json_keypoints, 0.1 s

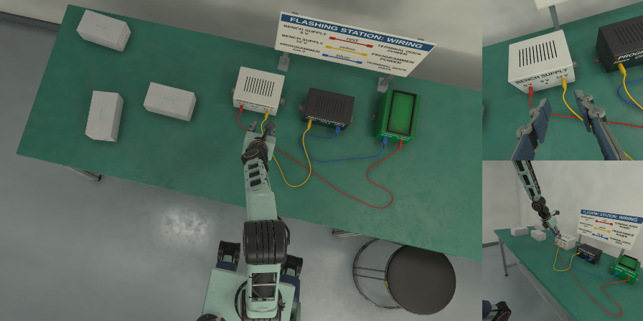R 593 99 911, 62 0 -79, 0 -100 -1, 44. Base. Camera 180 86 2317, 20 4 -98, 21 -98 0
{"arm": {"points": [519.2, 98.7, 1005.4, 593.2, 131.3, 911.1, 593.1, 67.1, 910.7]}, "base": [0.0, 0.0, 0.000]}

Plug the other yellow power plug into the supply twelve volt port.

{"arm": {"points": [495.1, 98.7, 1034.4, 569.0, 148.0, 940.0, 568.7, 50.2, 939.5]}, "base": [0.1, 0.0, 0.000]}
